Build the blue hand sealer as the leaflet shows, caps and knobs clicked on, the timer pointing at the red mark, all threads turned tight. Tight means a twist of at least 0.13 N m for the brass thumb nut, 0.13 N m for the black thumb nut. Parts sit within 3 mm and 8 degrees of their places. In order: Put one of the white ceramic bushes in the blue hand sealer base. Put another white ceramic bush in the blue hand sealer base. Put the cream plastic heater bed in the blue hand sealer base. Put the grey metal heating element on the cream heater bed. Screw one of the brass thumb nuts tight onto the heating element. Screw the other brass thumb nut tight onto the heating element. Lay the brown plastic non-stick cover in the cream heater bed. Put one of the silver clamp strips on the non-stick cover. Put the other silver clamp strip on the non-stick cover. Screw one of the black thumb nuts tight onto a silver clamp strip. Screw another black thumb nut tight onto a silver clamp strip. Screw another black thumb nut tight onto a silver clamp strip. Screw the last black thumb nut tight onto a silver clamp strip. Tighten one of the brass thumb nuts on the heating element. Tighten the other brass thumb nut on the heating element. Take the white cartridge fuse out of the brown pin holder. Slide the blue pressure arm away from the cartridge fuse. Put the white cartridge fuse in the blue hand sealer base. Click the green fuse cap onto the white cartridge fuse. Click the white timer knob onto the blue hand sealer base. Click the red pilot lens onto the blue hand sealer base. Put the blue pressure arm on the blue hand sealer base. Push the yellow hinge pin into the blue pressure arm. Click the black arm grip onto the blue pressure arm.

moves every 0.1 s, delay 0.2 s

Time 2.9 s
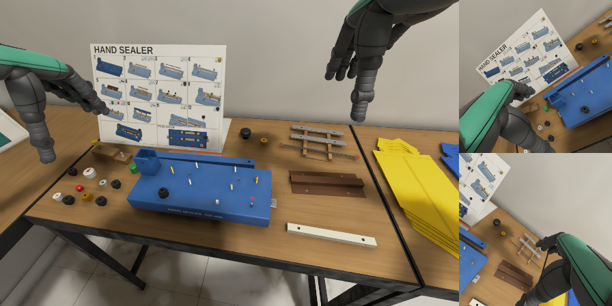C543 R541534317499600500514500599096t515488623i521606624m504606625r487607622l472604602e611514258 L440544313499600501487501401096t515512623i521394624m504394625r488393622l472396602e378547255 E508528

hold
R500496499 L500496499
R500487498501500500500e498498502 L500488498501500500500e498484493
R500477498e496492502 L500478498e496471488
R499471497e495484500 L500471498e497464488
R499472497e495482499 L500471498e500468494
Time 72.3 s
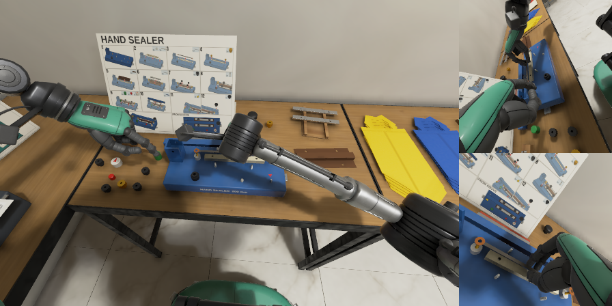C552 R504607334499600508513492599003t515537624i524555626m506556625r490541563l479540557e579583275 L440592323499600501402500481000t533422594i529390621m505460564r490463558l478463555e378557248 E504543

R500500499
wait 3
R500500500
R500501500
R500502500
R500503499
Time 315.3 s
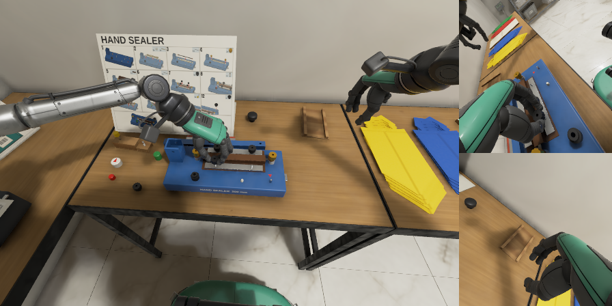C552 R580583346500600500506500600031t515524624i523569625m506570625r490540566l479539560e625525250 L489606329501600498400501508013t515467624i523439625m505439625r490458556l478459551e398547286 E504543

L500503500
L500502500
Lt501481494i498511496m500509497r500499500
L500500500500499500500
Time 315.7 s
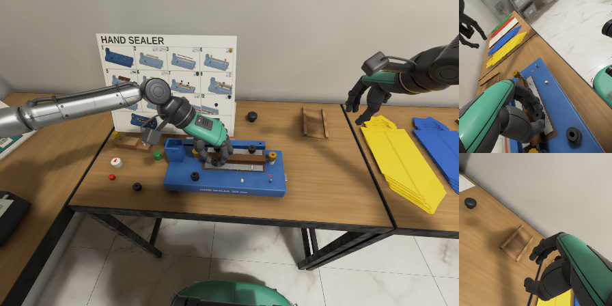C552 R580583346500600500506500600031t515524624i523569625m506570625r490540566l479539560e625525250 L489607329501600498400501508013t515467624i524439625m505439625r490458556l478459551e398548286 E504543

hold
hold
L500500500500520500500t500482494
L500500500501539499500t500484494i499510497m500507497
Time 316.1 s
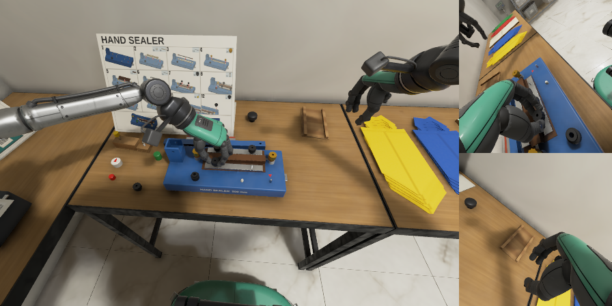C552 R580583346500600500506500600031t515524624i523569625m506570625r490540566l479539560e625525250 L489607329501600498400501507013t515467624i523439625m505439625r490457556l478459551e398548286 E504543

L501500500501548499500t500485495i499510497e533505523
L501500499501548499500t500486495i499509497
L501500499501549499500m500506497
L501499499501549499500t500490497i499506498m500505498e542498520
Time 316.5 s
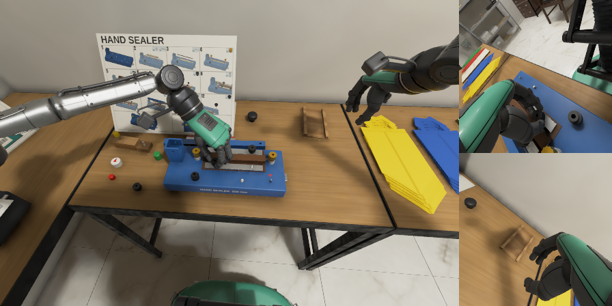C552 R580583346500600500506500600031t515524624i523569625m506570625r490540566l479539560e625525250 L489607329501600499422502563013t515468624i524439625m505439625r490457556l478459551e410549294 E504543

L501499499501549500500t500496499i500502500m500501500
L501499500501545500500t501500500i500499500m500499500
L501499500501529500500t501500500i500498500m500498500
L501499500500512501500t500501500i500498500m500498500
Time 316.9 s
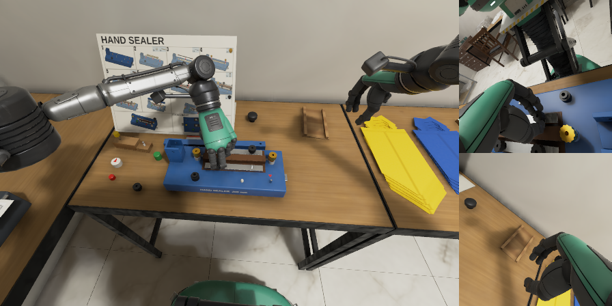C552 R580584346500600500506500600031t515524624i523569625m506570625r490540566l479539560e625525250 L490607329502600499485501599016t515470624i524438625m505439625r490457556l478459551e426549301 E504543

Li500499500
L500500499
L500500498
L500501491502500500500t499499499
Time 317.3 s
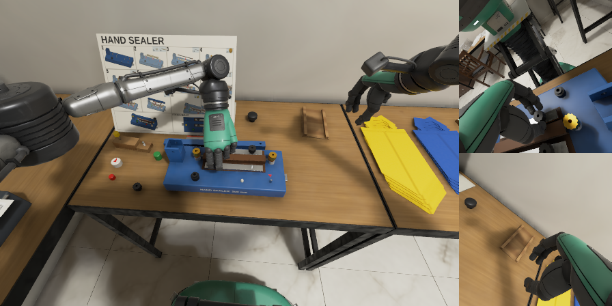C552 R580583346500600500506500600031t515524624i523569625m506570625r490540566l479539560e625525250 L490607329501600499489501599019t515471624i524437625m505437625r490457556l478459551e429549302 E504543

L503501486503500501500e490497498
L511500492t499496499e503497502
L518500503t499490498e517499504
L514500513t499487498e520500504
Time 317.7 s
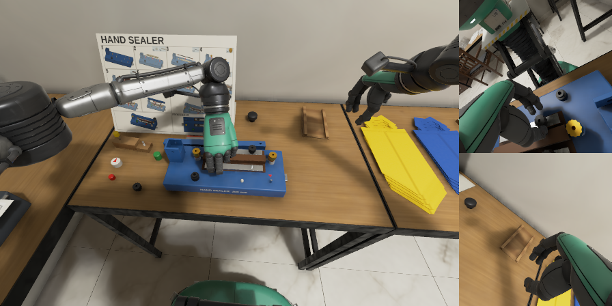C552 R580583346500600500506500600031t515524624i523569625m506570625r490540566l479539560e625525250 L492607326500600502489498599027t515479625i524437625m505437625r490457556l478459551e428548301 E504543

L503499518t500493499m500499500r500500501l500500501e515498503
L489499516t501500501r500503503l500501503
L479499510t501503501r500503504
L472500501
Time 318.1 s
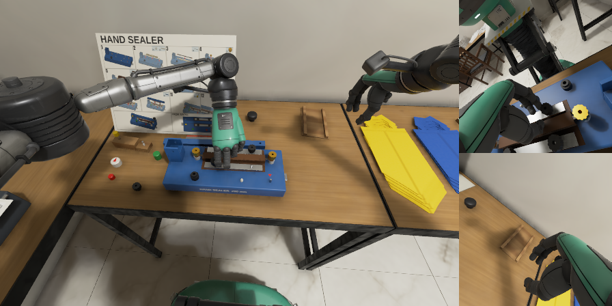C552 R580583346500600500506500600031t515524624i523569625m506570625r490540566l479539560e625525250 L494607332500600501489499599019t514467624i524432626m505436625r490458557l478459552e434548303 E504543

L473501494i499512498r500500502l500500502
L480502488i498512498r500500502
L493501484i499503499m501508498
L510500484500500500500i500499500m501504499r500500502l501500501
